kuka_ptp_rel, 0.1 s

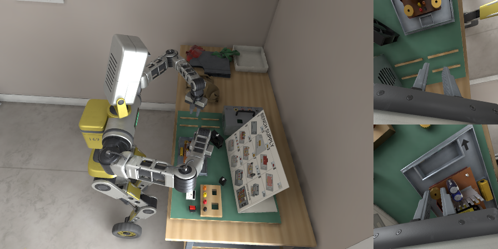R joints 97 19 -107 98 -85 74 5, 419 -35 874, 0 0 -100, -95 31 0, 21. L joints 94 55 -86 117 96 -96 -55, 385 210 964, -1 0 -100, -88 47 0, 28. Torso joints 375. Base. Camera 310 -742 1988, 2 64 -76, 100 3 5

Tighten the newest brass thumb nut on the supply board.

R: PTP_REL {A1 -0.25, A2 0.04, A3 0.31, A4 -0.21, A5 -0.17, A6 0.23, A7 -8.07}
R: GRIP(36.3)
